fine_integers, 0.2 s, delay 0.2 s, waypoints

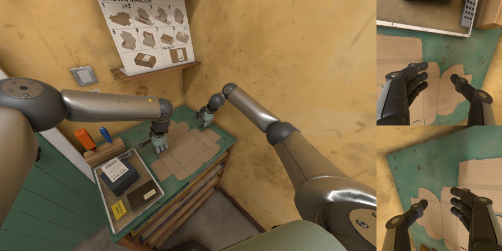R 740 -281 937, 45 18 -88, -80 -36 -48, 46, tips 0 -32 145, 23 31 147, 0 31 147, -23 31 147. L 608 18 941, 33 19 -92, 84 38 38, 45, tips 0 32 145, 23 -31 147, 0 -31 147, -23 -31 147. Base. Head -16 41. Camera 136 -27 1468, 72 -21 -66, -28 -96 0
74048,-28129,93708,-22668,14725,-4040,4564,0,-3249,14468,2303,3084,14702,0,3085,14703,-2303,3085,14703,60760,1807,94067,15686,24536,5096,4545,0,3227,14483,2303,-3088,14665,0,-3088,14665,-2303,-3087,14664,0,0,0,-2787,7144

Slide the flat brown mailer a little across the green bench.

81415,-25424,90407,-22672,14735,-4057,4515,0,-3242,14477,2303,3145,14646,0,3144,14646,-2303,3145,14646,67531,5123,90304,15736,24599,5034,4544,0,3220,14491,2303,-3080,14690,0,-3080,14690,-2303,-3080,14690,-13,-12,-10,-2790,7149
